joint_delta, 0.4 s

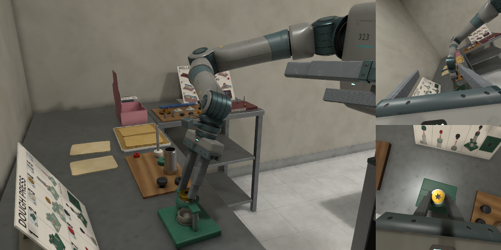R joints 75 39 -98 113 51 -72 -107, 615 -152 122, 37 6 -93, 16 -99 0, 43. L joints 24 28 11 132 -79 77 -45, 489 152 477, 28 -96 -7, -87 -22 -44, 128. Torso joints 837. Base. Camera 885 560 583, -34 -88 -33, -93 36 -1

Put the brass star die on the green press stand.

R497500499498496503500490 B500500500
